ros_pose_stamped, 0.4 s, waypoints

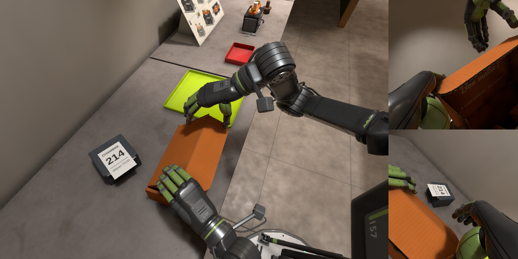R 487 -170 211, 12 8 -99, 95 29 14, 82, tips 15 -2 125, 21 95 125, 4 95 126, -13 96 122, -28 95 107. L 504 -11 137, 74 -34 -57, -52 23 -82, 69, tips 15 -4 125, 21 -89 125, 4 -88 125, -12 -84 122, -28 -85 109. Base. Camera 367 166 645, 26 -55 -79, -91 -41 -2
right_pose: {position: {x: 0.4872, y: -0.1701, z: 0.2111}, orientation: {x: 0.590, y: 0.804, z: 0.066, w: 0.026}}
right_gripper: {position: 0.0819}
right_thumb: {thumb_x: 0.0145, thumb_y: -0.0020, thumb_z: 0.1245}
right_index: {index_x: 0.0208, index_y: 0.0951, index_z: 0.1254}
right_middle: {middle_x: 0.0038, middle_y: 0.0949, middle_z: 0.1255}
right_ring: {ring_x: -0.0127, ring_y: 0.0955, ring_z: 0.1217}
right_little: {little_x: -0.0275, little_y: 0.0955, little_z: 0.1068}
left_pose: {position: {x: 0.5035, y: -0.0112, z: 0.1371}, orientation: {x: -0.482, y: 0.745, z: -0.389, w: 0.249}}
left_gripper: {position: 0.0693}
left_thumb: {thumb_x: 0.0149, thumb_y: -0.0042, thumb_z: 0.1248}
left_index: {index_x: 0.0213, index_y: -0.0895, index_z: 0.1253}
left_middle: {middle_x: 0.0042, middle_y: -0.0876, middle_z: 0.1254}
left_ring: {ring_x: -0.0121, ring_y: -0.0836, ring_z: 0.1218}
left_little: {little_x: -0.0275, little_y: -0.0855, little_z: 0.1087}
base: {forward: 0.0000, left: 0.0000, turn_left: 0.000}

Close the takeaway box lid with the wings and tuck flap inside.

right_pose: {position: {x: 0.4866, y: -0.1331, z: 0.1825}, orientation: {x: 0.616, y: 0.786, z: -0.035, w: -0.026}}
right_gripper: {position: 0.0817}
right_thumb: {thumb_x: 0.0146, thumb_y: -0.0019, thumb_z: 0.1245}
right_index: {index_x: 0.0207, index_y: 0.0946, index_z: 0.1254}
right_middle: {middle_x: 0.0038, middle_y: 0.0950, middle_z: 0.1255}
right_ring: {ring_x: -0.0126, ring_y: 0.0954, ring_z: 0.1216}
right_little: {little_x: -0.0273, little_y: 0.0955, little_z: 0.1071}
left_pose: {position: {x: 0.5036, y: -0.0108, z: 0.1366}, orientation: {x: -0.481, y: 0.745, z: -0.390, w: 0.249}}
left_gripper: {position: 0.0678}
left_thumb: {thumb_x: 0.0155, thumb_y: -0.0051, thumb_z: 0.1250}
left_index: {index_x: 0.0217, index_y: -0.0888, index_z: 0.1254}
left_middle: {middle_x: 0.0042, middle_y: -0.0874, middle_z: 0.1254}
left_ring: {ring_x: -0.0121, ring_y: -0.0834, ring_z: 0.1217}
left_little: {little_x: -0.0277, little_y: -0.0855, little_z: 0.1087}
